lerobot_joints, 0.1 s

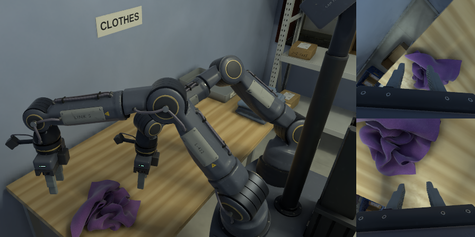R joints -43 64 23 66 -35 67 42, 387 251 105, 6 9 -99, 51 -86 -5, 44. L joints -3 36 -47 61 7 81 2, 503 479 196, -3 4 -100, 61 -79 -5, 45. Torso joints 459. Base. Camera -135 801 842, 48 -68 -55, -80 -59 3
{"right_j1.pos": -43.3, "right_j2.pos": 64.4, "right_j3.pos": 22.5, "right_j4.pos": 66.3, "right_j5.pos": -34.6, "right_j6.pos": 66.9, "right_j7.pos": 42.3, "right_grip.pos": 40, "left_j1.pos": -2.7, "left_j2.pos": 36.1, "left_j3.pos": -47.2, "left_j4.pos": 60.5, "left_j5.pos": 6.7, "left_j6.pos": 80.9, "left_j7.pos": 1.8, "left_grip.pos": 40, "t1.pos": 459.5, "forward.pos": 0.0, "left.pos": 0.0, "turn_left.pos": 0.0}

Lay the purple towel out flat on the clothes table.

{"right_j1.pos": -44.2, "right_j2.pos": 66.7, "right_j3.pos": 22.2, "right_j4.pos": 63.8, "right_j5.pos": -34.8, "right_j6.pos": 66.7, "right_j7.pos": 42.2, "right_grip.pos": 40, "left_j1.pos": -2.7, "left_j2.pos": 36.1, "left_j3.pos": -47.2, "left_j4.pos": 60.5, "left_j5.pos": 6.7, "left_j6.pos": 80.9, "left_j7.pos": 1.8, "left_grip.pos": 40, "t1.pos": 459.5, "forward.pos": 0.0, "left.pos": 0.2, "turn_left.pos": 0.0}
